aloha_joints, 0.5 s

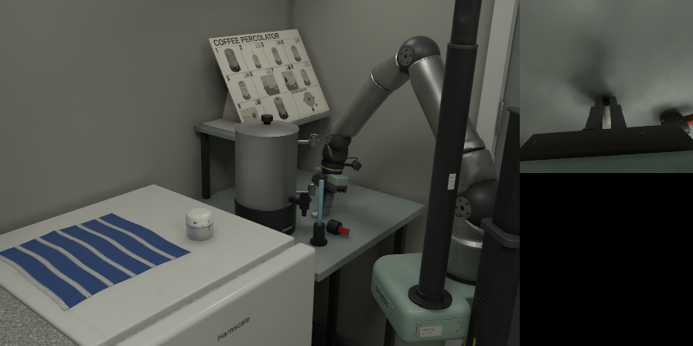R joints -17 34 9 109 8 38 -95, 473 236 16, -7 16 -98, -92 -39 1, 11. Torso joints 395. Base. Camera -1017 660 686, 93 -14 -34, -15 -99 1
[-0.291, 0.600, 0.162, 1.898, 0.140, 0.657, -1.658, 0.10, 0.395, 0.000, 0.000, 0.000]

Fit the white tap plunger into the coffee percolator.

[-0.287, 0.547, 0.167, 1.887, 0.137, 0.719, -1.645, 0.00, 0.395, 0.000, 0.000, 0.000]
